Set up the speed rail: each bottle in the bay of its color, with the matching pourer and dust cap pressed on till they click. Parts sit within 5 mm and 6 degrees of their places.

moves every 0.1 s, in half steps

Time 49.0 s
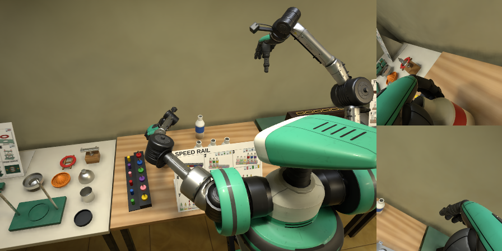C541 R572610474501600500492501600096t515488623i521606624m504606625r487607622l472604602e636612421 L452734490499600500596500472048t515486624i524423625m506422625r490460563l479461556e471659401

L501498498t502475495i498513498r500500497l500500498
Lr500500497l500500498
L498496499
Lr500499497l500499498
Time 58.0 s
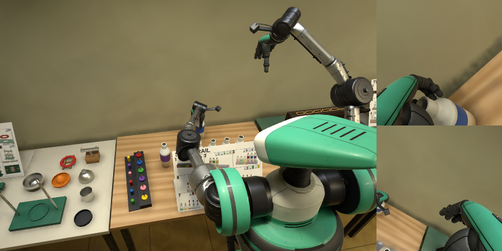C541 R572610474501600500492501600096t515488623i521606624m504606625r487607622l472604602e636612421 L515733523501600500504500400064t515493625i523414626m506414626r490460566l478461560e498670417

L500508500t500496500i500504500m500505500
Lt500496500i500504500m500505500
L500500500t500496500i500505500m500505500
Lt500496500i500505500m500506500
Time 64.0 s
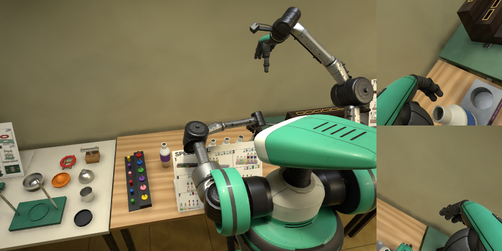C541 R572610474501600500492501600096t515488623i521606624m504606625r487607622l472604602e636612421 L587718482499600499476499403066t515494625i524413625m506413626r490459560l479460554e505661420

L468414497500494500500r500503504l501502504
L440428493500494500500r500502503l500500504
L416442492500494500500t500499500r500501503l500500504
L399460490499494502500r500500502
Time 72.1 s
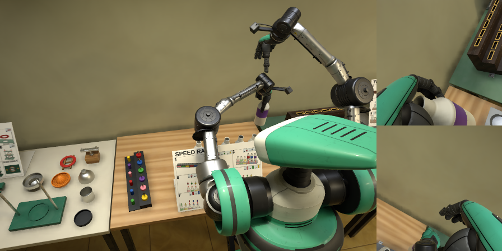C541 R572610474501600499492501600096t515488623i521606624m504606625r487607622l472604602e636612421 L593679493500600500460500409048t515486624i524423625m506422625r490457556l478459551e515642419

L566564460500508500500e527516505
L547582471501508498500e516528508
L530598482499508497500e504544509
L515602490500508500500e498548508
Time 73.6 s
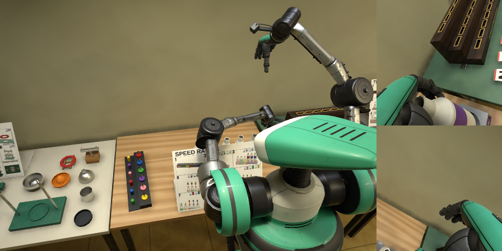C541 R572610474501600500492501600096t515488623i521606624m504606625r487607622l472604602e636612421 L605717486500600500448500414048t515486624i524423625m506422625r490457556l478459551e519658422

L499498502
Lt500475495i498513498m501513497
hold
hold
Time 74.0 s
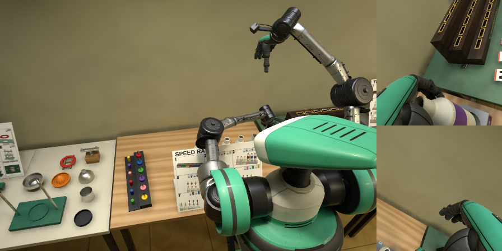C541 R572610474501600500492501600096t515488623i521606624m504606625r487607622l472604602e636612421 L605717486500600500448500414048t514486624i524423625m507422625r490457556l478459551e519658422

L504514497
L505530494500498500500e504522500
L505532496500488500500e509532500
L501526498500474500500e510534498
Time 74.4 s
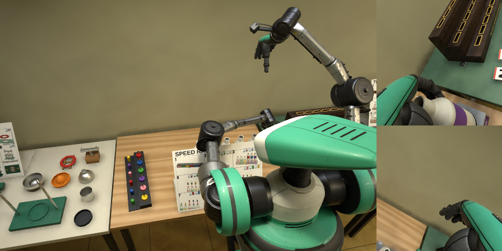C541 R572610474501600500492501600096t515488623i521606624m504606625r487607622l472604602e636612421 L606722485500600500451500413048t514486624i524423625m507422625r490457556l478459551e520662422

L500522500500468500500e514532498
L501520498500470500500t503475495e514532498
L501530498500480500500e511540497
L501540498e507546495
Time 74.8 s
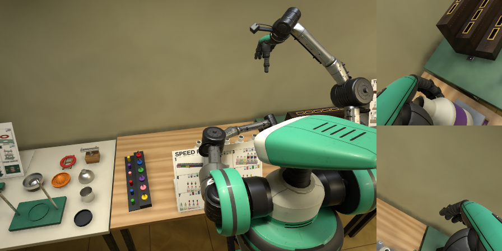C541 R573610474501600500492501600096t515488623i521606624m504606625r487607622l472604602e636612421 L606729485500600499470499404048t514486624i524423625m507422625r490457556l478459551e523669421

L500538500e504540493
L500530500e504530493
hold
hold
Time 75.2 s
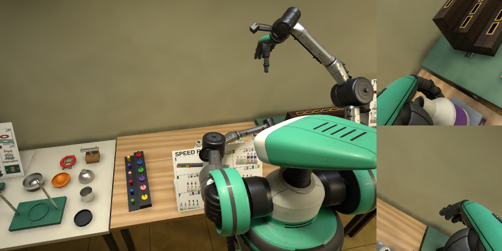C541 R572610474501600500492500600096t515488623i521606624m504606625r487607622l472604602e636612421 L606733485500600499470499404048t514486624i524423625m507423625r490457556l478459551e524676420

L500506500
hold
Lt502480497i499509499m500509498
L501502498t501493500i499503500m500503500
L501500498t500501500i500499500m500499500
L502500501t500501500i500499500m500499500
L500496500t500501500i500498500m500498500
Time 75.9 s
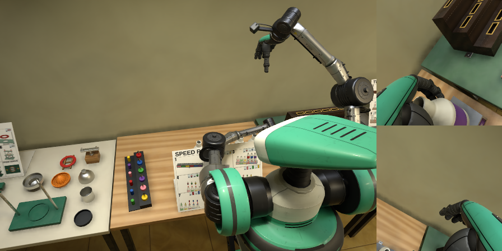C541 R572610474501600500492501600096t515488623i521606624m504606625r487607622l472604602e636612421 L606733485500600499470499404052t514489624i524422625m507421626r490457556l478459551e524676420

L501482498501502498500t500501500i500497500m500498500
L500462500501506498500t500505500i500494500m500494500r500501501l500501501
L498434499500512500500t501506500i500492500m500492500r500501502
L496412498500516500500t501504500r500502506l500501504
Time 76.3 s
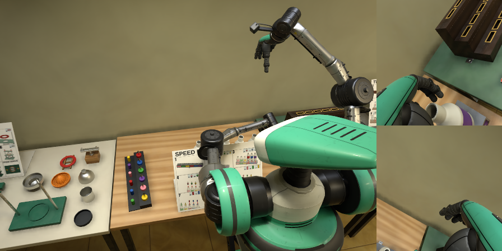C541 R572610474501600500492501600096t515488623i521606624m504606625r487607622l472604602e636612421 L606726485501600500466500406062t514493624i524416626m507415626r490458557l478459551e522673421

L483406498500520500500r500501504e469456507
L462410498500520500500t500496500i500503500m499504500r500502508l501501507
L435424495500522500500t500491500i500509500m499510500r500501506
L409442493498522499500t500497500i500501500m500501500
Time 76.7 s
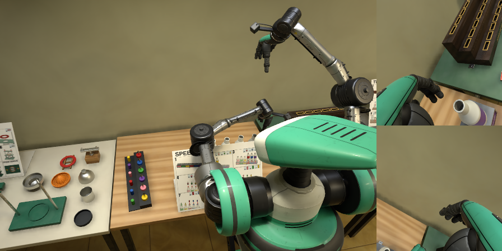C541 R573610474501600500492501600096t515488623i521606624m504606625r487607622l472604602e636612421 L599707484501600500452501412058t515490624i524417626m506417626r490460565l478461558e512665421

L395460490497522501500t501489499i500504500m500504499r500499499l501500500
L389474487499522502500t500497500i500504500m500504500r500499500l500500501e401494473
L388486486500522500500t500496500i500505500m500505500r500500501
L387490483498520499500t500499500i500501500m500501500r500500501l500500501
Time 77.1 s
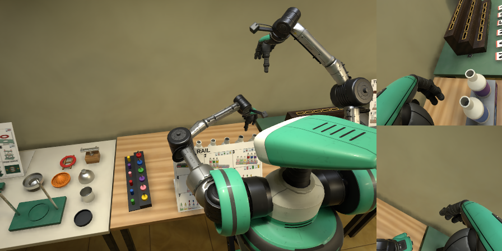C541 R572610474501600500492501600096t515488623i521606624m504606625r487607622l472604602e636612421 L573700481501600501438501422047t515484624i524422626m506422625r490460566l478461560e491664415

L388498482497520501500t500488498i499505499m500505498r500500498l500500498
L387502479497522501500t500499500i500502500m500502500r500501500l501500500
L388508477497522501500t500495500i500504500m500504500r500500499l500500499
L389510475498522499500t500505501i500499500m500499501r500500501l500500501e431508439
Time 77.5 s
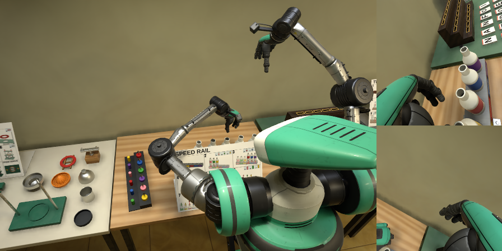C541 R572610474501600500492501600096t515488623i521606624m504606625r487607622l472604602e636612421 L549701476500600500426500432038t515478624i524426625m506425625r490460565l479461559e474668403

L390512474498522499500i500499500e438504438
L389514471497522501500
L390518469497522501500t500502500
L391520467500522500500
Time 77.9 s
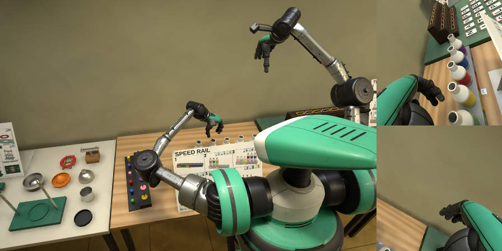C541 R572610474501600500492501600096t515488623i521606624m504606625r487607622l472604602e636612421 L526704469500600500416501445043t515482624i524424625m506424625r490460566l478461560e462669389

L392522464500520500500
L393522462497520501500
L394524460497522501500
L396524461498522499500e476494447
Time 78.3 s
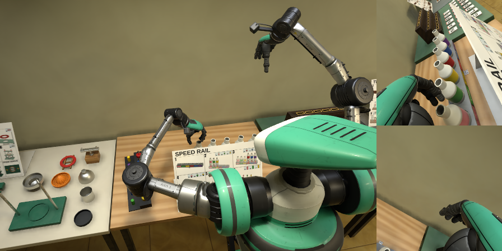C541 R572610474501600500492501600096t515488623i521606624m504606625r487607622l472604602e636612421 L507708461500600500410500457043t515482624i524424625m506424625r490460566l478461560e455670376

L398526458500522500500e478488448
L399528456499522502500
L400532454497520501500
L401530452498520499500
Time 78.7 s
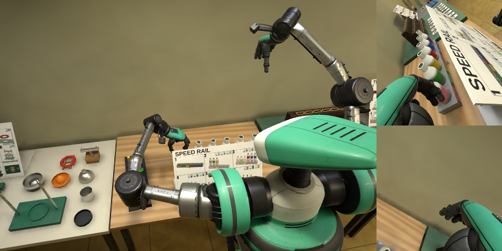C541 R572610474501600500492501600096t515488623i521606624m504606625r487607622l472604602e636612421 L483714450501600500404501474043t515482624i524424625m506424625r490460566l478461560e451669365

L403532449500522500500
L405534448499522502500
L407536449499522502500
L410540448499522502500
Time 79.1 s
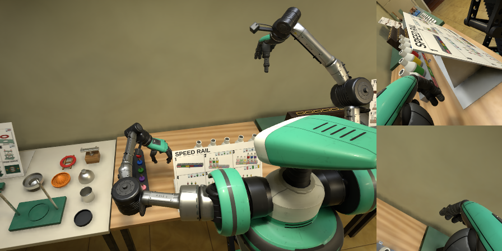C541 R572610474501600500492501600096t515488623i521606624m504606625r487607622l472604602e636612421 L463722438501600501401501490043t515482624i524424625m506424625r490460566l478461560e450668358

L411544446499520502500
L413546445500520500500
L421550449500522500500
L433552456499522502500
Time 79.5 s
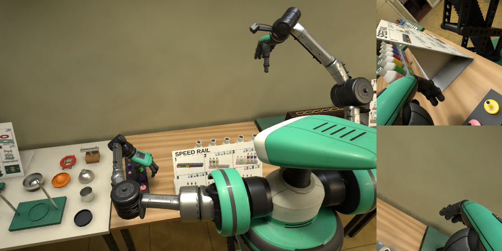C541 R572610474501600500492500600096t515488623i521606624m504606625r487607622l472604602e636612421 L445732426501600501400501505043t515482624i524424625m506424625r490460566l478461560e450669356

L457548471499518502500
L477538483499512502500
L490522493499506502500
hold
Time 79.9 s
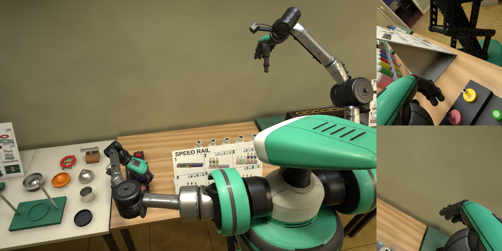C541 R572610474501600500492501600096t515488623i521606624m504606625r487607622l472604602e636612421 L441739423501600500401501513043t515482624i524424625m506424625r490460566l478461560e450672357

hold
hold
L502512496
L501526494499500502500t500497500i500503500m500503500
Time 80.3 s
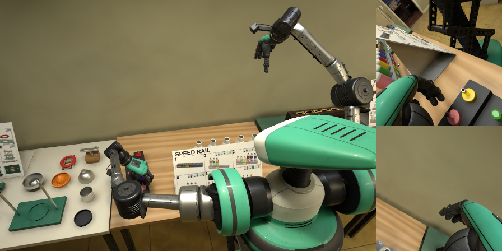C541 R572610474501600500492501600096t515488623i521606624m504606625r487607622l472604602e636612421 L441740423500600500401500513043t515482624i524424625m506424625r490460566l478461560e450672357

L500540496t500495500i500505500m500505500
L499544497t500495500i500505500m500505500
L500538500t500496500i500505500m500505500
L500526500t500496500i500505500m500505500e502502510
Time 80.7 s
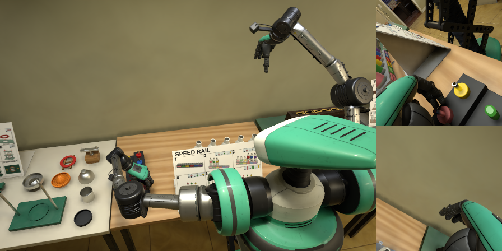C541 R572610474501600500492501600096t515488623i521606624m504606625r487607622l472604602e636612421 L441749422500600500401500513032t515477624i524431625m506430625r490460566l478461560e451675359

L500512500t500496500i500505500m500505500
Lt500496500i500505500m500505500
Lt500496500i500505500m500505500
Lt500496500i500505500m500501500
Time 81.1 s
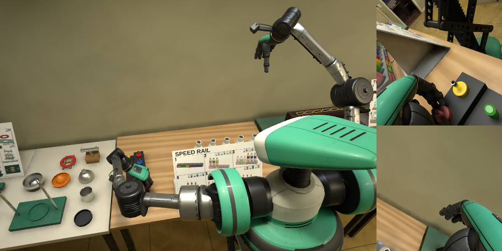C541 R572610474501600500492501600096t515488623i521606624m504606625r487607622l472604602e636612421 L441750422500600500401500513023t515474625i524436626m506435626r490460566l478461560e451674360

Lt500495499i500502499m500502499
Lt501485496i499506498m500507497r500500498l501500498
Lt502478492i498510496m499511495r500500497
Lt502483494i499509497m500509496l501500497
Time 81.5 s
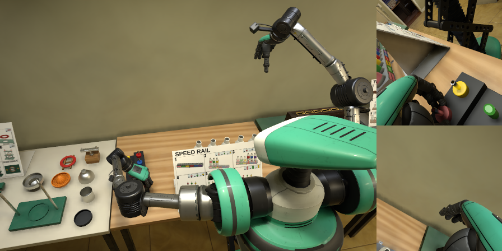C541 R572610474501600500492501600096t515488623i521606624m504606625r487607622l472604602e636612421 L441750422500600500401500513020t515471624i524436625m506435625r490460564l479461558e451674360

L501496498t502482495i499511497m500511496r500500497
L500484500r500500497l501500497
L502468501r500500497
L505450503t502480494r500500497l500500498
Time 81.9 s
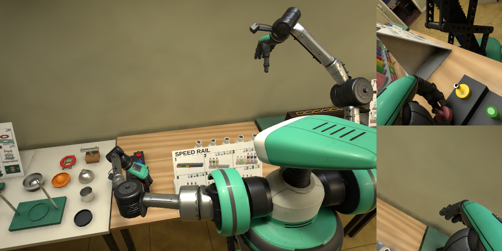C541 R572610474501600500492501600096t515488623i521606624m504606625r487607622l472604602e636612421 L441745422500600500401500513020t515472624i525437625m507436625r491460560l480461555e451673359

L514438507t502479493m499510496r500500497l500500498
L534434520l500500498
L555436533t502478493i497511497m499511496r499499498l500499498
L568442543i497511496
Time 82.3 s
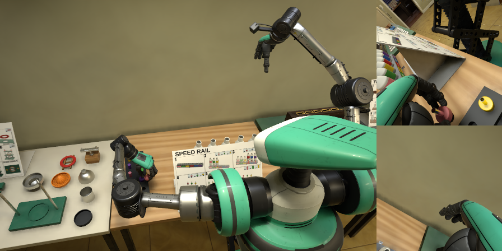C541 R572610474501600500492501600096t515488623i521606624m504606625r487607622l472604602e636612421 L449732428499600500401499513020t515472624i524437626m506436625r490460558l479460552e450670357

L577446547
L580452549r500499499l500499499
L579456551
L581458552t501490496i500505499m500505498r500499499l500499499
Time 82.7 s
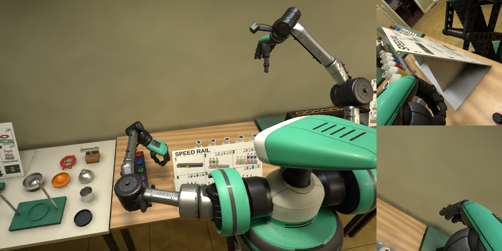C541 R572610474501600500492501600096t515488623i521606624m504606625r487607622l472604602e636612421 L464723438499600500401499513000t517455619i522445622m506446622r490459557l478459551e451670363

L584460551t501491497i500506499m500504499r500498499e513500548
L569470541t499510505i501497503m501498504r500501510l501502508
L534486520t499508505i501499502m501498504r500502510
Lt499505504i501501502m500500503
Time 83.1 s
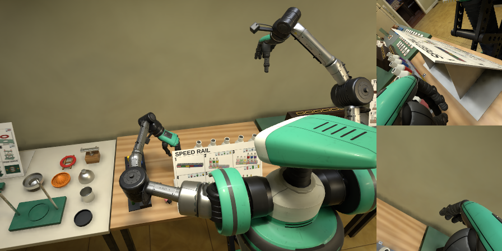C541 R573610474501600499492501600096t515488623i521606624m504606625r487607622l472604602e636612421 L477717446499600500401499513002t516461624i524443625m507445625r490460565l479461558e453671371

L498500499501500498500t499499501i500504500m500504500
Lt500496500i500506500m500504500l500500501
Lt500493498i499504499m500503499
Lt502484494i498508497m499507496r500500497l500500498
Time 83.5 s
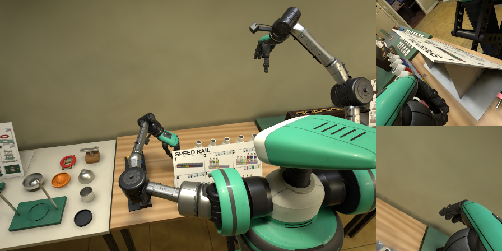C541 R572610474501600500492501600096t515488623i521606624m504606625r487607622l472604602e636612421 L477717446500600500401500513000t515458624i524449625m506449625r490460566l479461560e453671371

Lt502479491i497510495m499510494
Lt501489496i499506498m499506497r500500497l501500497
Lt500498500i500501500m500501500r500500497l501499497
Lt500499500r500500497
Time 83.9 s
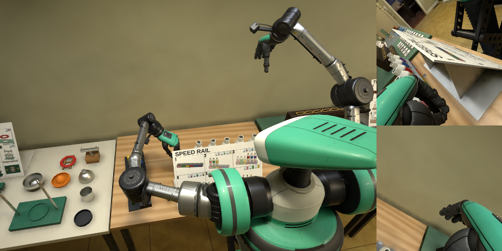C541 R572610474501600500492501600096t515488623i521606624m504606625r487607622l472604602e636612421 L477717446500600500401500513000t515457624i524448626m506449625r490460562l479460556e453671371

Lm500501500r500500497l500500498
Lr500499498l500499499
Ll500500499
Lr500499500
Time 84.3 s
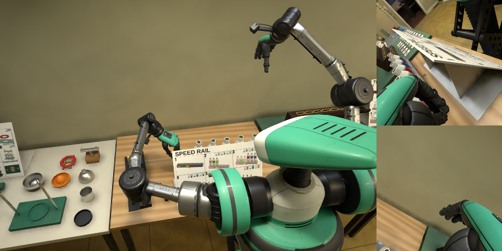C541 R572610474501600500492501600096t515488623i521606624m504606625r487607622l472604602e636612421 L477717446500600500401500513000t515457624i524448626m506449625r490459560l479460554e453671371

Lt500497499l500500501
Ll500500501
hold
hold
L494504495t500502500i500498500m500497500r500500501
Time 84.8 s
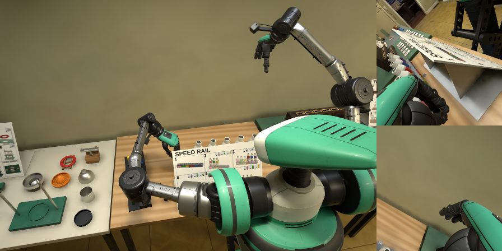C541 R572610474501600500492501600096t515488623i521606624m504606625r487607622l472604602e636612421 L477717446500600500401500513000t515457624i524448626m506449625r490459560l478460555e453671371

L482510486496498500500t500514501i501491500m500486501r500500502l501501502
L461518484491496500500t500523501i502476501m500478501r500501505l500501504
L437528487486492502500t500524500i500480500m500477500r500501505l500501504
L419538491481490501500i499483499m500485499r500501503l500500502
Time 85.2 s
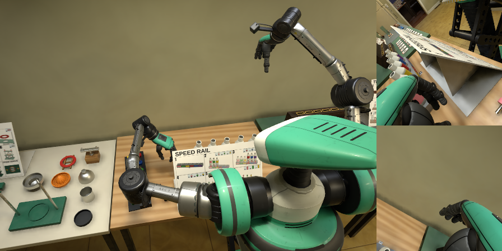C541 R572610474501600500492500600096t515488623i521606624m504606625r487607622l472604602e636612421 L469721443500600494400501510033t515477625i525429626m506429626r490460565l479461558e453671370

L409542493481490501500l500500501
L412542492481490501500r500500501
L422544486481490501500
L451542477480490503500
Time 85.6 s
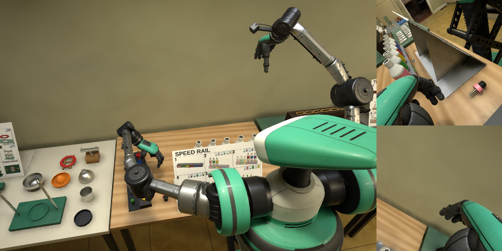C541 R572610474501600500492500600096t515488623i521606624m504606625r487607622l472604602e636612421 L451730440502598480400503501047t515484624i524422625m506422625r490460566l478461559e457675378

L484540467480490503500
L521538455478492502500
L553536446479490500500e479502450
L571528447479490500500
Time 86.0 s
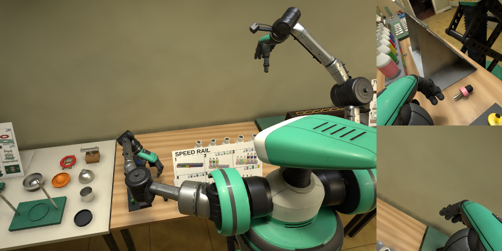C541 R572610474501600499492501600096t515488623i521606624m504606625r487607622l472604602e636612421 L454738430503594466400501494048t515485624i524422625m506422625r490460566l478461559e455677374

L574522453479490500500
L564516464484490501500
L547510475488492498500
L525504486492496498500
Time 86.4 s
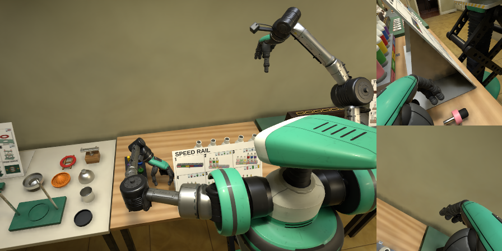C541 R572610474501600499492501600096t515488623i521606624m504606625r487607622l472604602e636612421 L467742422505589455401500488048t515484624i524422625m506422625r490460566l478461559e453677367

hold
L503498499500498500500
hold
hold
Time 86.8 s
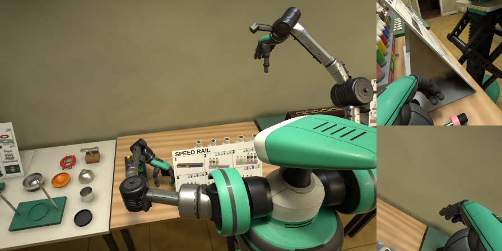C541 R572610474501600500492501600096t515488623i521606624m504606625r487607622l472604602e636612421 L469742421506588453401500487048t515484624i524422625m506422625r490460566l478461559e453677366

L499508497
L497518492500498500500
L497524489500496500500
L497522489500494500500
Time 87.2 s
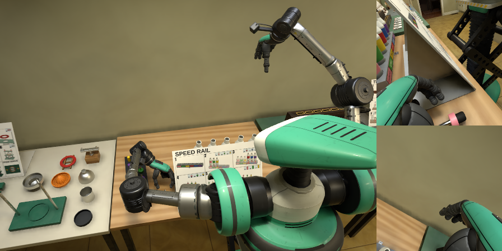C541 R572610474501600500492501600096t515488623i521606624m504606625r487607622l472604602e636612421 L468745420507588453401500485048t515484624i524422625m506422625r490460566l478461559e453677365

L500520491
L501522489
L502530488
L502536488
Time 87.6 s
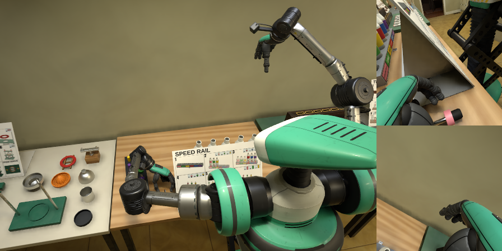C541 R572610474501600500492501600096t515488623i521606624m504606625r487607622l472604602e636612421 L468751418508588454401500484048t515484624i524422625m506422625r490460566l478461559e453679364

L502532488
L501524489
hold
L501504498
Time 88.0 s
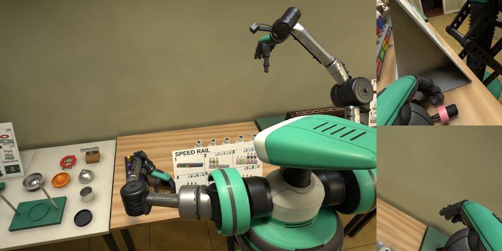C541 R572610474501600500492501600096t515488623i521606624m504606625r487607622l472604602e636612421 L469756416508588453401500484048t515484624i524422625m506422625r490460566l478461559e453680364

hold
Lt500494500i500505500m500505500
hold
Lm500505500
Lt500496500i500504500m500505500
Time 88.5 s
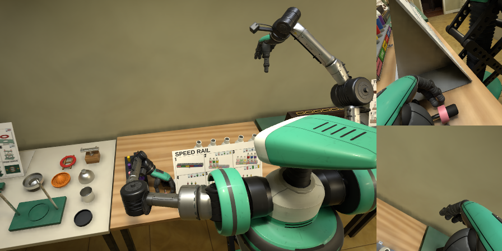C541 R572610474501600500492501600096t515488623i521606624m504606625r487607622l472604602e636612421 L469756416508588454401500484038t515479624i524426625m506427625r490460566l478461559e453680364

Lt500497500i500504500m500505500
Lt500497500i500504500m500505500
Lt500496500i500504500m500505500
Li500504500m500505500
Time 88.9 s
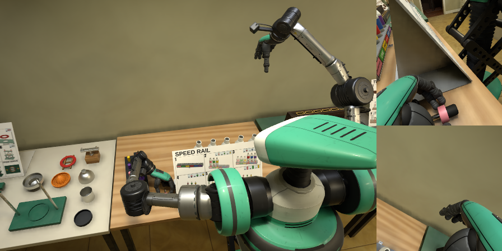C541 R572610474501600500492501600096t515488623i521606624m504606625r487607622l472604602e636612421 L469756416508588454401500484029t515476624i524431625m506433625r490460566l478461559e453680364

Lt500496500i500504500m500505500
Lt499501500i500504500m500499500
Li500504500m500499500
Lt500495499i500501500m500503499
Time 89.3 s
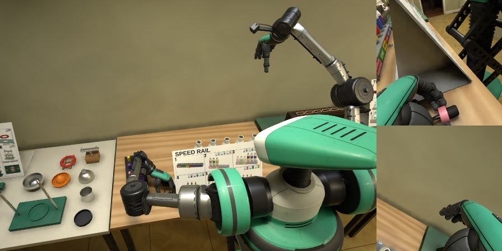C541 R572610474501600500492501600096t515488623i521606624m504606625r487607622l472604602e636612421 L469756416508588454401500484026t515475625i524435625m506434625r490460566l478461559e453680364

Lt501484497i499504499m500508498r500500498l501500498
Lt502483496i499505498m500508497r500500497
Lt502483495i499507498m500508497l501499497
Lt502483494i499508497m499509496r500500497
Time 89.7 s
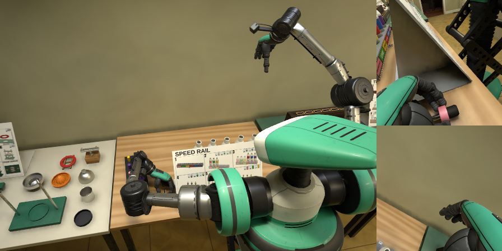C541 R572610474501600500492501600096t515488623i521606624m504606625r487607622l472604602e636612421 L469756416508588454401500484022t515472624i524435625m507435625r490460564l479461557e453680364

Lt502482494i498509497m499511496r500500497l500500498
Lt502482495i498510497r500500497l500500498
Li498511497r500500497l500500498
Lt502482495r500500497l500499498
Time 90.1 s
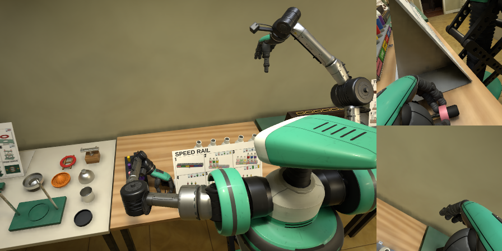C541 R572610474501600500492501600096t515488623i521606624m504606625r487607622l472604602e636612421 L469756416508588454401500484020t515471624i524435625m506437625r491460561l479460555e453680364

Lt502481494l500499498
Li498511497r500499498l500499498
Lt502480494m500510496l500499498
L500490500503500499500i498512496r499499499
L501476498505502498500t502479493r499499499
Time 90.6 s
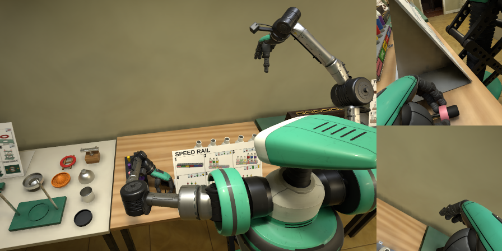C541 R572610474501600500492501600096t515488623i521606624m504606625r487607622l472604602e636612421 L469755416508589454401500484020t515471624i524435625m506437625r490459557l478459551e453680364

L496464503513504498500i498513496m500511495
L490458511522508496500t503478493r500499499
L477460526529510493500m500512495r500499499
L461466548531510492500
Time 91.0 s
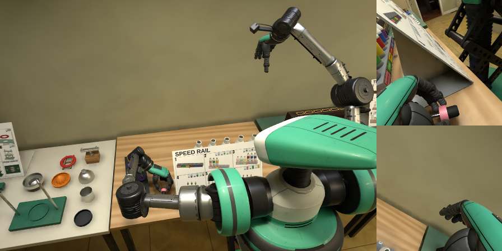C541 R572610474501600500492501600096t515488623i521606624m504606625r487607622l472604602e636612421 L466748419508594467401505489019t515471624i524435625m506437625r490458556l478458551e451676360

L450470564534510491500t503477492i498513496r500498499
L447470576536512492500e512504542
L448470581535512494500e517504558
L452466583535512494500
